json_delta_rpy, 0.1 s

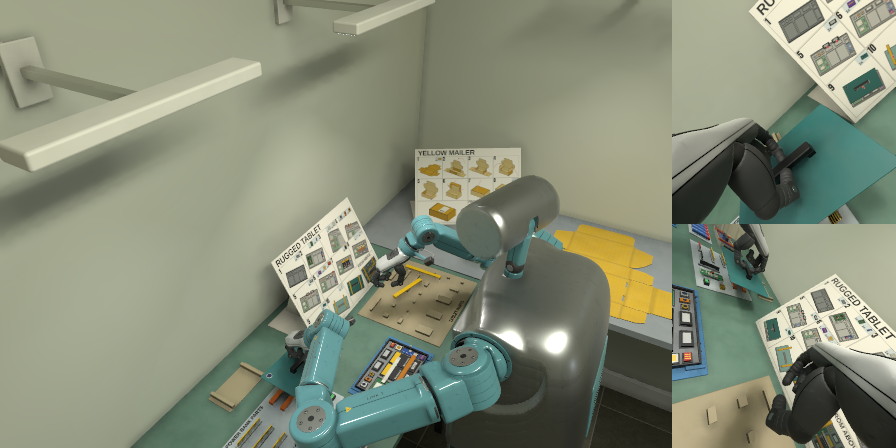R 460 -190 110, -1 0 -100, 82 57 0, 8, tips 18 30 106, 18 64 108, 7 43 74. L 518 182 93, 1 0 -100, -100 0 -1, 2, tips 17 -34 106, 19 -58 108, 6 -45 63. Base. Camera -81 919 1145, 46 -70 -55, -84 -54 -2

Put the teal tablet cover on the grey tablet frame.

{"right": {"grip": 0.09}, "left": {"position": {"x": -13.6, "y": -24.3, "z": 0.0}, "grip": 0.00}}
